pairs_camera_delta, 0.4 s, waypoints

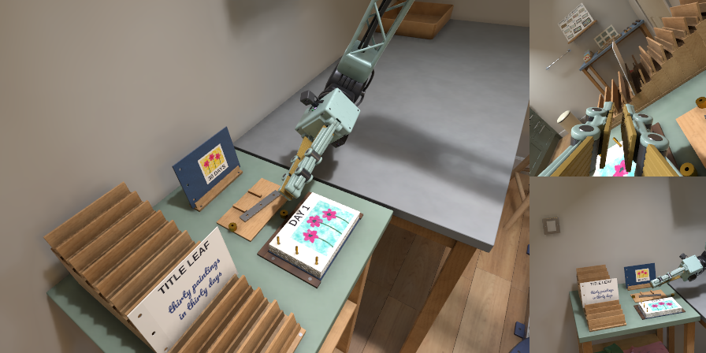R 56 20 666, -44 75 -49, -50 25 83, 12. Base. Camera 574, -7 -75 -66

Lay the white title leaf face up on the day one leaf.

position x=-72 y=+41 z=-59 rotation rx=+13.4 ry=-17.1 rz=+16.0 | base forward=+0 left=+0 turn_left=+0.0
